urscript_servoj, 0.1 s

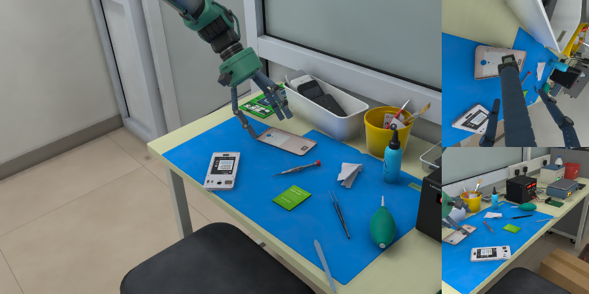R joints -14 57 22 55 -45 61 -25, 939 44 71, 8 -61 -79, 90 -29 32, 109. Torso joints 159. Camera 240 -756 710, 46 70 -55, 79 -60 -11
servoj([-0.2497, 0.9899, 0.3785, 0.9521, -0.7791, 1.0649, -0.4325])
rq_move(38)
set_torso([0.159])

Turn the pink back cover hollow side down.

servoj([-0.2826, 1.0650, 0.3511, 0.8853, -0.8013, 1.0885, -0.4654])
